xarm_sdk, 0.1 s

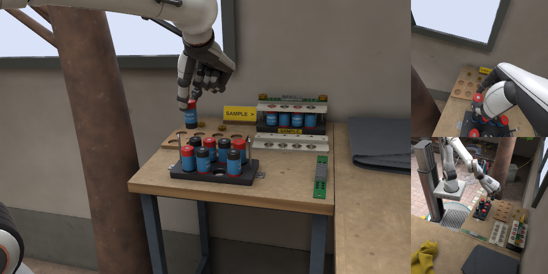R 517 -276 168, 15 33 -93, 91 -40 0, 13, tips 21 42 176, 22 89 178, 9 64 89, -14 61 80, -31 59 72. Base. Camera -345 -410 438, 91 11 -39, 9 -99 -7
arm.set_servo_cartesian([516.9, -276.2, 168.3, 179.8, -21.0, 66.2])
arm.set_gripper_position(82)
arm.move_thumb(21.5, 42.2, 176.4)
arm.move_index(21.6, 89.0, 177.9)
arm.move_middle(9.1, 64.2, 88.8)
arm.move_ring(-14.1, 60.7, 79.7)
arm.move_little(-30.8, 59.2, 72.3)
base.move(0.0, 0.0, 0.0)

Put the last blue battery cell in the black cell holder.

arm.set_servo_cartesian([482.2, -300.1, 167.8, 180.4, -20.9, 61.5])
arm.set_gripper_position(0)
arm.move_thumb(23.3, 60.6, 171.4)
arm.move_index(25.0, 71.8, 173.1)
arm.move_middle(9.1, 64.4, 88.5)
arm.move_ring(-14.2, 60.7, 79.2)
arm.move_little(-30.2, 59.1, 72.2)
